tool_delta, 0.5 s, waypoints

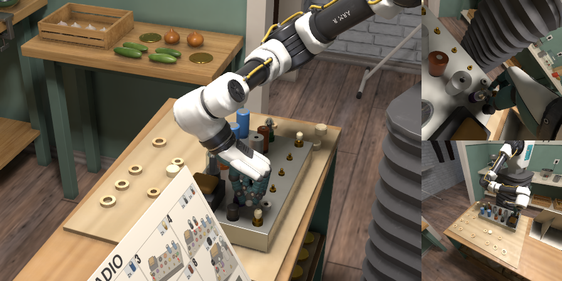R 77 786 1024, -1 100 -7, 99 0 -13, 3, tips 15 33 124, 17 59 126, 6 44 64, -10 41 57, -22 41 52. Base. Camera 882, 0 53 85, 100 0 0

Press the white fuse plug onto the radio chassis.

R497499455500500500497t502515495i502485495m500501499r499503498l500500500 B500500500
